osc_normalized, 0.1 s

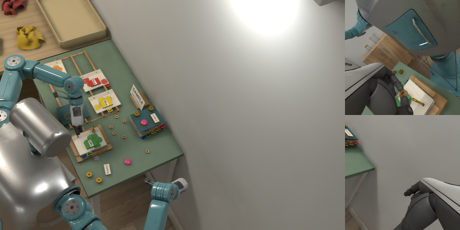R 468 -413 175, 0 0 -100, 100 -9 0, 72, tips 15 -12 123, 16 106 124, 6 44 74. L 379 127 105, 0 -1 -100, 48 88 -1, 5, tips 17 -32 106, 18 -61 107, 6 -43 70. Base. Camera -115 -720 1665, 47 33 -82, 70 -70 12

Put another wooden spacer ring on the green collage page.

[0.000, 0.000, 0.000, 0.000, 0.000, 0.000, -0.49, 0.000, 0.000, 0.000, 0.000, 0.000, 0.000, 0.000, 0.000, 0.000, -0.001, 0.003, -0.006, 0.000, 0.000, 0.000, 0.93, 0.000, 0.000, 0.000, 0.000, 0.000, 0.000, 0.000, 0.000, 0.000, 0.000, 0.000, 0.000]
